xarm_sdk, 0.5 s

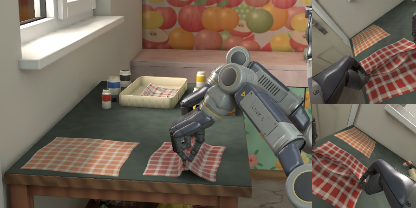R 441 -87 825, 0 13 -99, 100 -3 0, 0, tips 15 35 124, 17 50 125, 6 45 65, -10 42 58, -22 41 53. L 447 113 827, 0 -13 -99, -100 3 0, 0, tips 16 -38 123, 17 -52 124, 7 -45 63, -10 -43 56, -22 -42 51. Base. Camera 370 1291 1278, 12 -96 -26, -99 -13 0
right.set_servo_cartesian([441.2, -87.0, 825.1, -180.0, -7.4, 88.5])
right.set_gripper_position(0)
right.move_thumb(15.0, 34.8, 123.8)
right.move_index(17.1, 49.9, 124.8)
right.move_middle(6.4, 44.7, 65.4)
right.move_ring(-10.2, 41.9, 58.1)
right.move_little(-21.5, 41.0, 52.8)
left.set_servo_cartesian([447.3, 112.9, 827.1, -179.8, -7.4, -91.9])
left.set_gripper_position(0)
left.move_thumb(16.4, -38.0, 123.3)
left.move_index(16.7, -52.0, 124.1)
left.move_middle(6.6, -44.8, 62.7)
left.move_ring(-10.0, -43.2, 55.9)
left.move_little(-22.0, -42.0, 50.7)
base.move(0.0, 0.0, 0.0)

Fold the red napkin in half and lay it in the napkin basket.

right.set_servo_cartesian([441.5, -87.2, 841.3, -180.0, -7.4, 88.4])
right.move_thumb(15.1, 38.0, 123.1)
right.move_index(17.1, 47.5, 124.0)
right.move_middle(6.5, 43.7, 66.2)
right.move_ring(-10.2, 41.9, 59.1)
right.move_little(-21.5, 41.0, 53.7)
left.set_servo_cartesian([447.6, 113.1, 842.6, -179.8, -7.4, -91.9])
left.move_thumb(15.5, -44.7, 121.1)
left.move_index(17.7, -45.3, 121.9)
left.move_middle(6.5, -44.3, 63.1)
left.move_ring(-10.2, -43.1, 55.6)
left.move_little(-21.3, -41.3, 51.2)
base.move(0.0, -0.2, 0.0)
